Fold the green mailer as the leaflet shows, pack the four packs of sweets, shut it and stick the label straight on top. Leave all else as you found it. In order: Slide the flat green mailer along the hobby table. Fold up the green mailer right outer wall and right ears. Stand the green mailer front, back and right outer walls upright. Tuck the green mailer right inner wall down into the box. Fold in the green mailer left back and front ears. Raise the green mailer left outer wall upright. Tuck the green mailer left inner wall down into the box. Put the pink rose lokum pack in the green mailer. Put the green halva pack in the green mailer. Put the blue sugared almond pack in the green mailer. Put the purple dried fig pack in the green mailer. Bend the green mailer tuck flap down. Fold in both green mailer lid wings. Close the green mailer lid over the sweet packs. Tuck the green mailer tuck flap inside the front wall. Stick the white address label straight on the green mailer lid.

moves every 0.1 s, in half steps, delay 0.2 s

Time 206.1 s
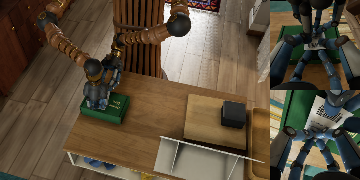C552 R457794458499600498580499441019t500481677i520500677m500519677r481500677e392722540 L466787483471548417422438491030t500524679i529505681m500475679r475500679e555691496

Rt500493504i508500504 L514494537
Rt500493504i508500504m499505503r495501503 L513490539i498498499
Rt500492504 L517480540
L527470532
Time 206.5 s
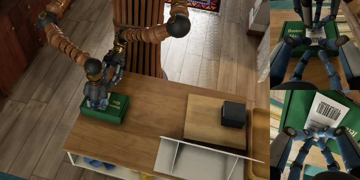C552 R457794457499600497581499441022t500480678i523499678m500521678r479499678e392722540 L469786491471548417422438491030t500524679i526500679m500475679r475500679e554693496

Rm499505502r495501502 L551470499
Rt500491503i507501503 L573474469
Rm500505502e504508500 L585478453e584440498
L587478452
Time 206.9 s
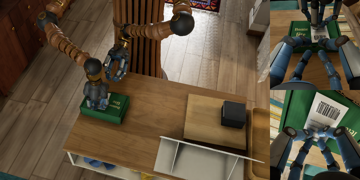C552 R457794457499600497581499441023t500479679i523500679m500522679r478500679e392722540 L479780492471548417422438491030t500524679i525500679m500475679r475500679e563687495

Rt500492504m500505503 L586476451
Ri506502504 L586476451
Rm500506503r495502503 L583478452
Rr497501502 L574480457
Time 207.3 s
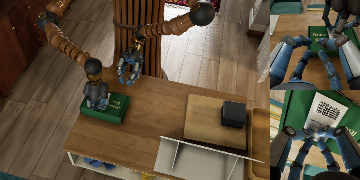C552 R457794457499600497580499441024t500478679i523499679m500522679r477500679e392722540 L498775481471548417422438491030t500524679i525500679m500475679r475500679e583673497

Rr498501501 L546488477
L514496493
Rm501505502
Rr499501501
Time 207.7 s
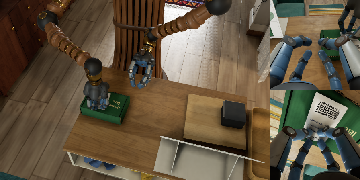C552 R458793458499600497581499441026t500477679i522499679m499523679r476500680e392722540 L509773475471548417422438491030t500524679i525500679m500475679r475500679e594665501

Rt500493502i506502502r499501500
hold
Rt500494502i506503502m501504501r500501500
L497500503
hold
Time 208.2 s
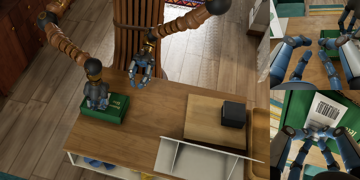C552 R458794457499600497580499441027t500476679i523499679m500523679r476500679e392722540 L508773475471548417422438491030t500524679i525500679m500475679r475500679e594665501

Rt500495503
Rr501501500
Rt500496503
R501504503m501503502
R501486503t500495502r501500500e500490496
R503474512i504502502m501501502r501499500e495486498
